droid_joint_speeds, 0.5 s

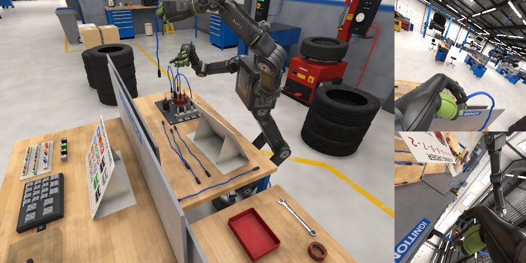R joints 65 36 -30 109 -83 53 82, 510 -43 1302, 83 55 -8, -56 83 -2, 29, tips 14 25 124, 24 69 125, 6 69 125, -10 40 66, -22 39 60. L joints -24 142 61 59 132 -54 63, 546 213 1581, 40 -81 -44, -92 -38 -12, 10, tips 15 -34 124, 24 -58 125, 6 -59 125, -10 -43 56, -22 -42 51. Torso joints 458. Base. Camera 560 1175 1708, -12 -80 -59, -99 15 0

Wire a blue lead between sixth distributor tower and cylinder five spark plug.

[0.14, -0.33, -0.18, -0.51, -0.01, 0.04, -0.39, 0.69, 0.000, 0.000, 0.000, 0.000, 0.000, 0.000, 0.000, 0.000, 0.000, 0.000, 0.000, 0.000, 0.000, 0.000, 0.000, 0.01, 0.00, 0.00, 0.01, 0.00, 0.00, 0.00, 1.00, 0.000, 0.000, 0.000, 0.000, 0.000, 0.000, 0.000, 0.000, 0.000, 0.000, 0.000, 0.000, 0.000, 0.000, 0.000, 0.000, 0.000, 0.000, 0.000]
